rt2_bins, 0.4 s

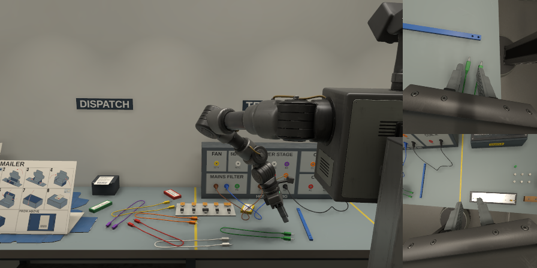R 435 -395 410, 38 20 -91, 34 -94 -6, 30. L 414 183 81, -7 -47 -88, -99 15 0, 30. Base. Camera -763 466 683, 97 5 -22, 6 -100 2

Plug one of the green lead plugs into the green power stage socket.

0 128 128 128 128 128 128 186 128 125 113 129 128 127 186 128 128 128
